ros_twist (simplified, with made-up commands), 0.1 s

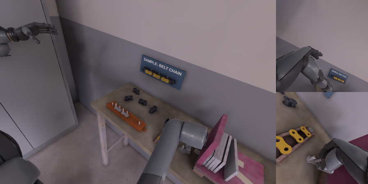R 403 -688 43, -8 -19 -98, 92 -39 0, 21, tips 17 28 124, 25 65 124, 6 66 124, -13 40 67. L 628 126 365, -3 -98 -19, -92 10 -39, 96, tips 17 13 122, 29 -106 123, 6 -107 125, -18 -107 121. Base. Camera 33 -461 568, 80 10 -60, 20 -97 10

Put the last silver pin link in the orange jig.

right_twist: {linear: {x: 0.004, y: 0.004, z: -0.052}, angular: {x: 0.00, y: 0.00, z: 0.00}}
right_gripper: {position: 0.019}
right_thumb: {thumb_x: 0.002, thumb_y: 0.023, thumb_z: 0.007}
right_index: {index_x: -0.001, index_y: -0.012, index_z: -0.001}
right_middle: {middle_x: 0.000, middle_y: -0.012, middle_z: -0.001}
right_ring: {ring_x: 0.000, ring_y: 0.000, ring_z: 0.000}
left_twist: {linear: {x: 0.000, y: 0.000, z: 0.000}, angular: {x: 0.00, y: 0.00, z: 0.00}}
left_gripper: {position: 0.096}
left_thumb: {thumb_x: 0.000, thumb_y: 0.000, thumb_z: 0.000}
left_index: {index_x: 0.000, index_y: 0.000, index_z: 0.000}
left_middle: {middle_x: 0.000, middle_y: 0.000, middle_z: 0.000}
left_ring: {ring_x: 0.000, ring_y: 0.000, ring_z: 0.000}
cmd_vel: {linear: {x: 0.000, y: 0.000}, angular: {z: 0.00}}
